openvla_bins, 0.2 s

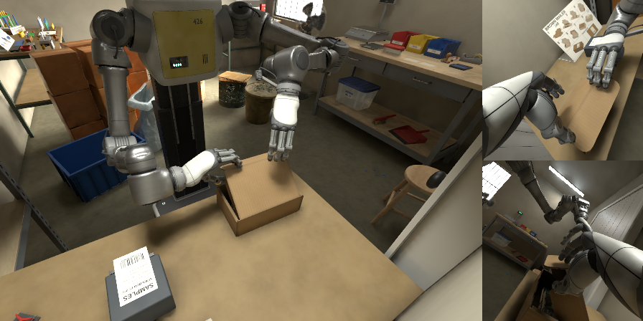R -43 29 704, 61 29 74, 59 -78 -18, 49, tips 13 20 134, 25 83 136, 7 86 136, -12 88 131. L 94 -45 693, -11 74 67, 6 -67 74, 85, tips 10 0 134, 25 -102 135, 7 -102 135, -11 -103 131. Base. Camera 618, 3 -78 -63

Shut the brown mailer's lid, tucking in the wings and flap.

128 128 128 128 128 128 117 128 128 128 128 128 128 128 128 128 128 128 128 124 133 128 138 110 110 208 128 128 128 128 128 128 128 128 128 128 128 128 128 128 128
